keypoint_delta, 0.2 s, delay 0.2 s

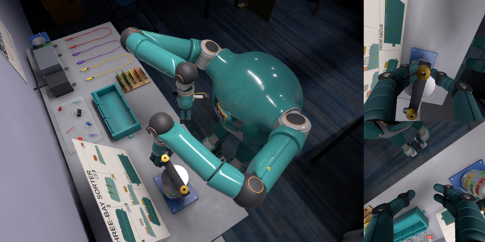R 15 790 534, 0 100 0, 1 0 -100, 37, tips 0 -27 146, 12 27 147, -12 27 147. L -58 817 358, 0 100 0, 74 0 67, 21, tips 0 19 145, 12 -18 146, -12 -19 146. Base. Camera 1007, 0 84 54, 100 0 0

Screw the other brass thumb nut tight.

R500500500500499505500499496t500500500i500500500m500500500 L501499498494501468504501531t500488496i500509496m500508497
